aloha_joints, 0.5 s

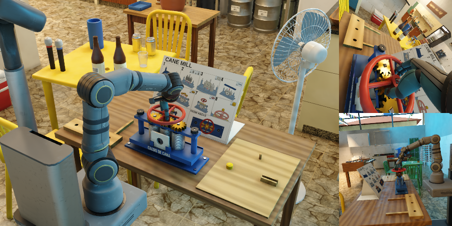R joints 34 -3 18 115 40 54 -81, 440 -6 178, 2 -3 -100, 72 70 -1, 39, tips 12 13 104, 18 65 106, 3 65 105. Torso joints 474. Base. Camera -652 -720 985, 72 46 -52, 53 -85 0
[0.597, -0.057, 0.321, 2.003, 0.699, 0.940, -1.408, 0.48, 0.012, 0.013, 0.104, 0.018, 0.065, 0.106, 0.003, 0.065, 0.105, 0.474, 0.000, 0.000, 0.000]

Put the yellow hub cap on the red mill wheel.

[0.652, -0.047, 0.259, 1.853, 0.627, 1.037, -1.267, 0.59, 0.013, 0.009, 0.104, 0.018, 0.070, 0.105, 0.004, 0.069, 0.105, 0.474, 0.000, 0.000, 0.000]
